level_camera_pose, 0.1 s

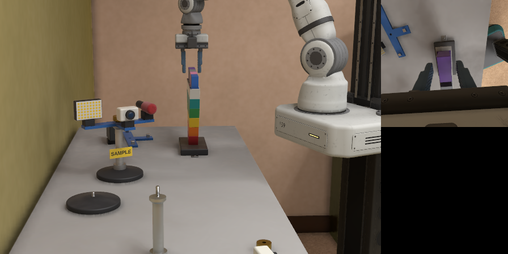R 4 272 2066, 1 100 0, 100 -1 5, 42. Base. Camera 533, 0 22 97, 100 0 0
R501568766501600500600499505042 B500500500

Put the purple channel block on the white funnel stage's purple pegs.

R501570766501600500600499505002
